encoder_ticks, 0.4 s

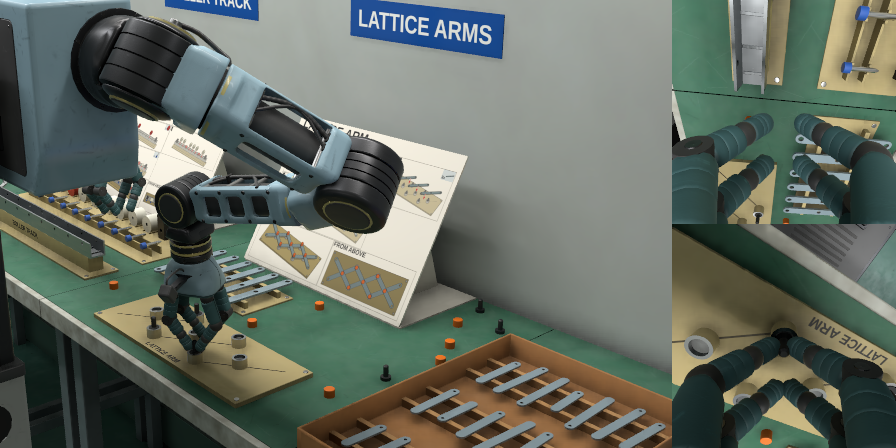R joints 56 34 -111 128 36 -78 -14, 230 -64 42, 9 6 -99, -50 87 0, 3, tips 19 -10 131, 19 10 132, -19 6 131, -19 -7 130. L joints 77 93 -104 127 -100 63 39, 326 336 131, 1 -14 -99, 100 9 0, 14, tips 19 15 131, 19 -15 131, -19 -15 131, -19 15 131. Torso joints 792. Base. Camera -491 -1167 662, 63 70 -32, 74 -67 1
2687,2435,780,3510,2458,1161,1889,3,19,-10,131,19,10,132,-19,6,131,-19,-7,130,2926,3103,863,3489,913,2767,2493,14,19,15,131,19,-15,131,-19,-15,131,-19,15,131,792,0,0,2048

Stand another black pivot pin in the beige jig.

2686,2435,779,3507,2457,1163,1888,6,19,-12,131,19,12,132,-19,8,131,-19,-9,130,2927,3103,863,3488,913,2767,2493,15,19,16,131,19,-16,131,-19,-16,131,-19,16,131,792,0,0,2048
